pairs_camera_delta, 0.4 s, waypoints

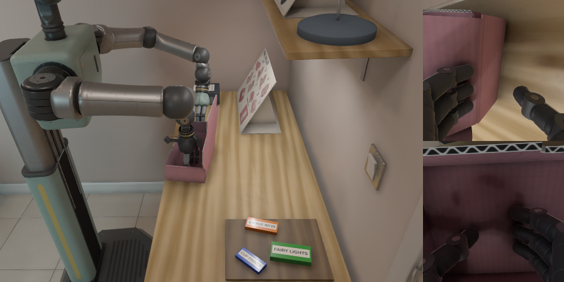R -90 97 1420, 5 82 57, 14 -57 81, 37, tips 0 -26 143, 23 28 145, 0 28 145, -23 29 146. L -54 -68 1540, -7 100 -2, 16 3 99, 45, tips 0 32 145, 23 -31 146, 0 -31 146, -23 -31 146. Base. Camera 903, -4 -82 -57

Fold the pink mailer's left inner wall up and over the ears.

R: position x=+0 y=+11 z=+2 rotation rx=-1.2 ry=+0.1 rz=+0.2 grip=+7 thumb thumb_x=+0 thumb_y=-5 thumb_z=+1 index index_x=+0 index_y=+3 index_z=+2 middle middle_x=+0 middle_y=+2 middle_z=+1 ring ring_x=+0 ring_y=+1 ring_z=+1 | L: position x=-3 y=+18 z=-15 rotation rx=+2.9 ry=+0.1 rz=-0.5 grip=+2 thumb thumb_x=+0 thumb_y=+0 thumb_z=+0 index index_x=+0 index_y=+0 index_z=+0 middle middle_x=+0 middle_y=-1 middle_z=+0 ring ring_x=+0 ring_y=+0 ring_z=+0 | base forward=+0 left=+0 turn_left=+0.0
